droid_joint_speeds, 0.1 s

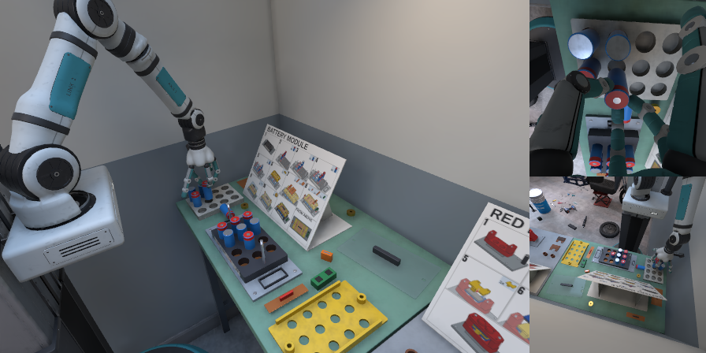R joints -33 33 115 0 31 81, 457 256 107, 0 0 -100, 67 -74 0, 26, tips 0 -22 146, 99 -32 140, 12 17 147, -13 17 146, -100 -32 140. Torso joints 801. Base. Camera 234 -721 656, 38 78 -49, 87 -48 -10

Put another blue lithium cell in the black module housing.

[0.39, -0.29, 0.19, 0.00, 0.10, -0.39, 0.93, 0.000, 0.020, -0.010, -0.003, 0.004, 0.010, -0.009, -0.011, -0.010, 0.001, -0.011, -0.010, 0.000, 0.000, 0.000, 0.000, 0.000, 0.000, 0.00]
